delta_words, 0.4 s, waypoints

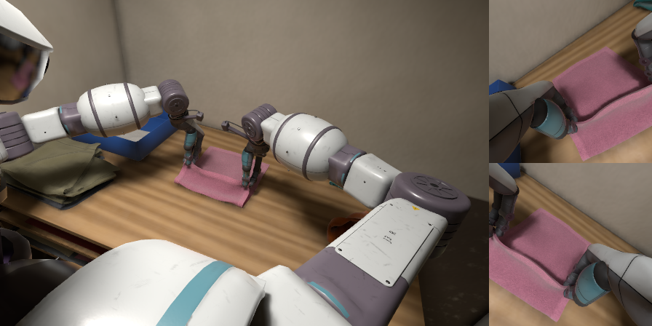R 61 618 757, -14 94 -30, 31 33 89, 0, tips 22 46 153, 30 62 155, 5 57 153. L -146 615 849, -10 94 -31, -36 -33 -87, 0, tips 23 -50 154, 32 -67 156, 5 -59 154. Base. Camera 683, 5 58 81, 100 -9 0

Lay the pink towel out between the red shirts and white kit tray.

R right 7 down 22 away 19 tipnear 4 tipleft 2t504535484i498475488m502493496 L right 8 down 23 away 20 tipnear 4 tipleft 2t502462482i496526488m502510494 B500500500
